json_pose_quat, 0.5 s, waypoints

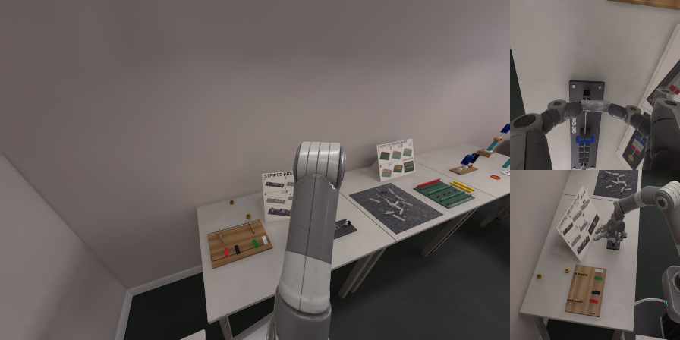R 418 -398 92, 8 -1 -100, 99 -11 8, 40, tips 0 -32 158, 30 109 170, 0 32 160, -30 106 170. Camera 19 116 849, 75 -38 -55, -45 -89 0
{"arm": {"position": [0.418, -0.398, 0.092], "rotation": [0.028, 0.744, 0.668, 0.025], "gripper": 0.040, "thumb": [0.000, -0.032, 0.158], "index": [0.030, 0.109, 0.170], "middle": [0.000, 0.032, 0.160], "ring": [-0.030, 0.106, 0.170]}}

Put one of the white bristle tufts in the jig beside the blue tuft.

{"arm": {"position": [0.389, -0.519, 0.088], "rotation": [0.028, 0.746, 0.664, 0.025], "gripper": 0.025, "thumb": [0.000, -0.029, 0.157], "index": [0.030, 0.114, 0.166], "middle": [0.000, 0.028, 0.159]}}
